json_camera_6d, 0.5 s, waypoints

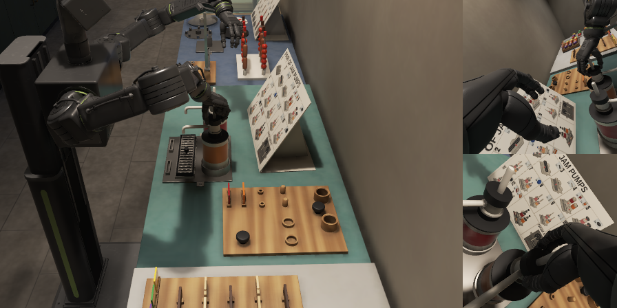R -51 -109 1451, 0 82 58, 86 -29 42, 36, tips 14 12 105, 20 61 105, 5 60 105, -8 36 47, -18 35 43. L -8 -379 1592, 1 98 22, -51 -19 84, 54, tips 13 -6 105, 20 -73 105, 6 -73 105, -8 -34 55, -18 -33 50. Base. Camera 957, -1 -81 -58
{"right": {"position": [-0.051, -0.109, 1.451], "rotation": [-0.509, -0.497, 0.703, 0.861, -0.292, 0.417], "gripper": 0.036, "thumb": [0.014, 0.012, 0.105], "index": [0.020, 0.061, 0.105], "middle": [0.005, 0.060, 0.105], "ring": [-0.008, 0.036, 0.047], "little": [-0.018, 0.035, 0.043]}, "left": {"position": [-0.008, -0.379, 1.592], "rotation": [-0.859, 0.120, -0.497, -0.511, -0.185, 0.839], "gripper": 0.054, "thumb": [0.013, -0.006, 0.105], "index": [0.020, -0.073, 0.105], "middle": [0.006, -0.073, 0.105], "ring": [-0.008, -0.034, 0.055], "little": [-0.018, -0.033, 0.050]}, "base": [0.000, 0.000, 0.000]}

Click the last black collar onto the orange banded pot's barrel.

{"right": {"position": [-0.052, -0.106, 1.453], "rotation": [-0.477, -0.503, 0.720, 0.879, -0.288, 0.381], "gripper": 0.020, "thumb": [0.014, 0.030, 0.102], "index": [0.019, 0.054, 0.104], "middle": [0.005, 0.052, 0.102], "ring": [-0.009, 0.035, 0.047], "little": [-0.019, 0.035, 0.043]}, "left": {"position": [-0.008, -0.379, 1.592], "rotation": [-0.859, 0.120, -0.497, -0.511, -0.185, 0.839], "gripper": 0.055, "thumb": [0.012, -0.005, 0.105], "index": [0.020, -0.073, 0.105], "middle": [0.006, -0.073, 0.105], "ring": [-0.008, -0.034, 0.055], "little": [-0.018, -0.033, 0.049]}, "base": [0.000, 0.000, 0.000]}
